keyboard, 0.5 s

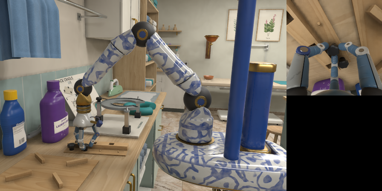R -244 419 957, 0 100 0, -90 0 -44, 29, tips 0 -24 146, 17 10 146, -20 12 146. Base. Camera 452, 0 20 98, 100 -2 0

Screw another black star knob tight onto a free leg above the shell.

> r14 x16 thumb 0 4 -2 index -4 -2 -2 middle 5 -3 -3
